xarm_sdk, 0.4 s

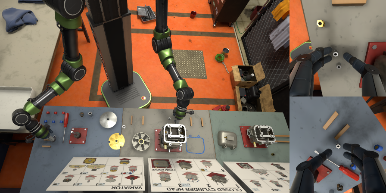R 324 -618 50, 0 0 -100, -94 -33 0, 25, tips 0 -22 145, 12 20 147, -12 20 147. L 581 123 25, 0 1 -100, 81 -58 0, 25, tips 0 22 145, 12 -21 146, -12 -21 146. Base. Camera 740 -253 1080, -34 23 -91, 48 88 4
right.set_servo_cartesian([324.0, -617.9, 50.3, -179.9, 0.1, -70.8])
right.set_gripper_position(170)
right.move_thumb(0.0, -21.8, 145.5)
right.move_index(11.5, 20.5, 146.6)
right.move_middle(-11.5, 20.4, 146.7)
left.set_servo_cartesian([581.5, 123.4, 24.5, -179.9, -0.3, 54.3])
left.set_gripper_position(171)
left.move_thumb(0.0, 21.8, 145.2)
left.move_index(11.5, -20.7, 146.2)
left.move_middle(-11.5, -20.8, 146.3)
base.move(0.0, 0.0, 0.0)

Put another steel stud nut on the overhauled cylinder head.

right.set_servo_cartesian([323.8, -617.9, 50.4, -179.9, 0.0, -70.8])
right.set_gripper_position(177)
right.move_thumb(0.0, -22.0, 146.1)
right.move_index(11.5, 20.8, 146.7)
right.move_middle(-11.5, 20.8, 146.8)
left.set_servo_cartesian([582.0, 123.7, 14.0, -179.9, -0.3, 54.3])
left.move_thumb(0.0, 21.7, 145.2)
left.move_index(11.5, -21.7, 146.0)
left.move_middle(-11.5, -20.6, 146.3)
base.move(0.1, 0.1, 0.0)
